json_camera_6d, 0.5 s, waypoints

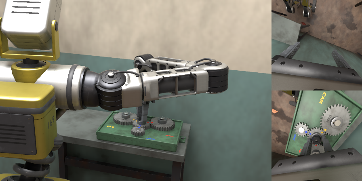R 23 96 1188, -4 94 35, -41 -34 85, 34. L -577 -203 1137, -4 94 35, -99 -7 8, 110. Base. Camera 1385, 4 -94 -35
{"right": {"position": [0.023, 0.096, 1.188], "rotation": [-0.910, 0.114, -0.398, -0.413, -0.335, 0.847], "gripper": 0.034}, "left": {"position": [-0.577, -0.203, 1.137], "rotation": [-0.095, 0.346, -0.933, -0.995, -0.066, 0.077], "gripper": 0.110}, "base": [0.000, 0.000, 0.000]}

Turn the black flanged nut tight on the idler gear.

{"right": {"position": [0.024, 0.096, 1.188], "rotation": [-0.929, 0.098, -0.358, -0.369, -0.337, 0.866], "gripper": 0.013}, "left": {"position": [-0.577, -0.203, 1.137], "rotation": [-0.095, 0.346, -0.933, -0.995, -0.066, 0.077], "gripper": 0.110}, "base": [0.000, 0.000, 0.000]}
